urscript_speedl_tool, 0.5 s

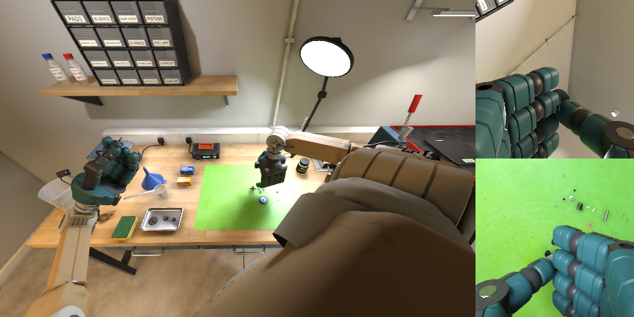R 141 631 487, -4 100 4, 33 6 -94, 0, tips 0 -14 181, 43 8 184, 14 8 184, -14 8 184, -43 8 184. L -358 320 349, 55 -67 50, 2 -58 -81, 0, tips 0 15 179, 43 -6 183, 14 -6 183, -14 -6 183, -43 -6 183. Camera 731, 0 70 71, 100 0 0

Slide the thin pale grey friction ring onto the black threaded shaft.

speedl(in_tool([-0.084, -0.047, -0.069, 0.09, -0.08, -0.70]), a=5) # right
rq_move(255) # right
set_thumb([0.000, 0.000, 0.000]) # right
set_index([0.000, 0.000, 0.000]) # right
set_middle([0.000, 0.000, 0.000]) # right
set_ring([0.000, 0.000, 0.000]) # right
set_little([0.000, 0.000, 0.000]) # right
speedl(in_tool([0.000, 0.000, 0.000, 0.00, 0.00, 0.00]), a=5) # left
rq_move(255) # left
set_thumb([0.000, 0.000, 0.000]) # left
set_index([0.000, 0.000, 0.000]) # left
set_middle([0.000, 0.000, 0.000]) # left
set_ring([0.000, 0.000, 0.000]) # left
set_little([0.000, 0.000, 0.000]) # left
